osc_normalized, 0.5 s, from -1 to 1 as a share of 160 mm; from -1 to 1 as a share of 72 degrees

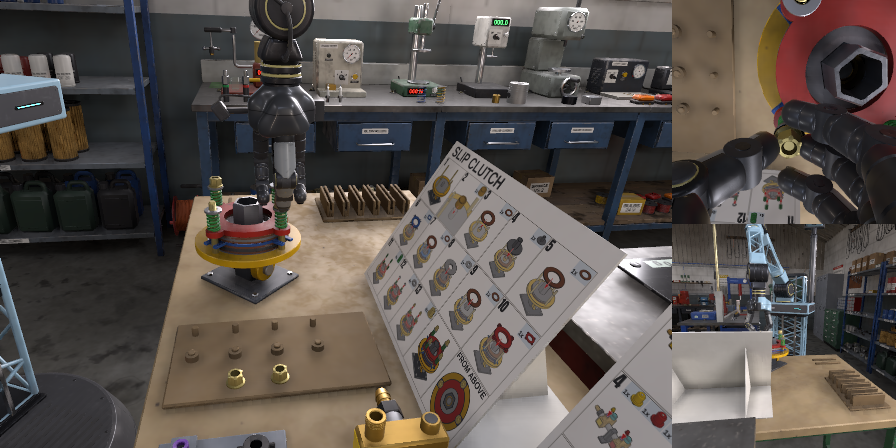R 713 101 1030, 0 0 -100, -47 88 0, 14, tips 0 -16 174, 30 7 174, 0 21 179, -30 6 174. Base. Camera 991 -570 1308, -24 88 -41, 96 28 4

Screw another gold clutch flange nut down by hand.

[-0.015, -0.005, -0.003, -0.001, 0.002, -0.737, 1.00, 0.000, -0.034, 0.021, 0.000, 0.012, 0.011, 0.000, 0.013, 0.011, 0.000, 0.013, 0.010, 0.000, 0.000, 0.000]
